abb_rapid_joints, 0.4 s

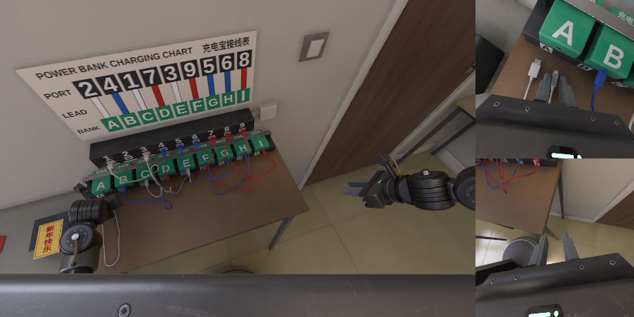R joints 60 77 -99 121 -21 -17 71, 420 -350 163, 43 40 -81, 68 -73 0, 27. L joints -11 10 17 102 -7 -64 26, 422 471 17, 45 28 -85, 52 -85 0, 18. Torso joints 937. Base. Head 0 56. Camera 121 0 771, 56 0 -83, 0 -100 0
T_ROB_R: MoveAbsJ [59.7,77.0,-99.0,121.3,-21.1,-16.9,70.8], vmax, fine, tool0;
T_ROB_R: g_MoveTo 27.3;
T_ROB_L: MoveAbsJ [-11.1,10.4,17.4,102.0,-6.5,-63.6,26.2], vmax, fine, tool0;
T_ROB_L: g_MoveTo 17.5;
Set_torso [937.1];
Set_base [0.0,0.0,0.0];
Set_head [0.1,56.0];

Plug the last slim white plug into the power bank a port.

T_ROB_L: MoveAbsJ [-10.9,10.0,19.1,102.8,-9.5,-64.1,26.4], vmax, fine, tool0;
T_ROB_L: g_MoveTo 0.0;
